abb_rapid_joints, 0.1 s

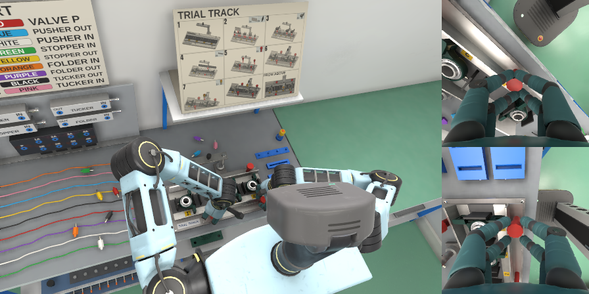R joints 39 62 -71 136 -129 86 72, 311 -187 66, 7 0 -100, -100 1 -7, 14, tips 18 -15 131, 19 15 131, -19 15 131, -19 -15 131. L joints 105 6 -130 118 -99 51 -114, 311 13 65, 7 0 -100, -69 72 -5, 0, tips 19 6 129, 19 -9 130, -19 0 127, -19 12 131. Torso joints 791. Base. Camera -2 256 1107, 46 -29 -84, -30 -94 15
T_ROB_R: MoveAbsJ [39.4,61.8,-71.3,136.1,-128.6,86.4,71.6], vmax, fine, tool0;
T_ROB_R: g_MoveTo 14.0;
T_ROB_R: Set_thumb [18.4,-14.8,131.2];
T_ROB_R: Set_index [18.6,15.4,131.1];
T_ROB_R: Set_middle [-18.6,15.1,130.9];
T_ROB_R: Set_ring [-18.6,-15.3,131.0];
T_ROB_L: MoveAbsJ [105.3,5.8,-129.7,118.3,-98.8,50.6,-114.4], vmax, fine, tool0;
T_ROB_L: g_MoveTo 0.0;
T_ROB_L: Set_thumb [19.1,5.8,128.6];
T_ROB_L: Set_index [18.6,-9.1,130.3];
T_ROB_L: Set_middle [-18.6,0.5,126.6];
T_ROB_L: Set_ring [-18.6,11.7,131.4];
Set_torso [790.8];
Set_base [0.0,0.0,0.0];

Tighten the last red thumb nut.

T_ROB_R: MoveAbsJ [39.4,62.0,-71.2,136.0,-128.5,86.1,71.4], vmax, fine, tool0;
T_ROB_R: g_MoveTo 13.7;
T_ROB_R: Set_thumb [18.1,-15.4,131.5];
T_ROB_R: Set_index [18.6,15.7,130.9];
T_ROB_R: Set_middle [-18.6,14.9,131.1];
T_ROB_R: Set_ring [-18.6,-15.4,130.9];
T_ROB_L: MoveAbsJ [105.2,5.6,-129.6,118.0,-98.5,50.8,-114.7], vmax, fine, tool0;
T_ROB_L: g_MoveTo 15.9;
T_ROB_L: Set_thumb [18.1,16.8,131.6];
T_ROB_L: Set_index [18.6,-15.5,131.5];
T_ROB_L: Set_middle [-18.6,-17.5,131.6];
T_ROB_L: Set_ring [-18.6,14.9,131.2];
Set_base [0.0,0.1,0.0];
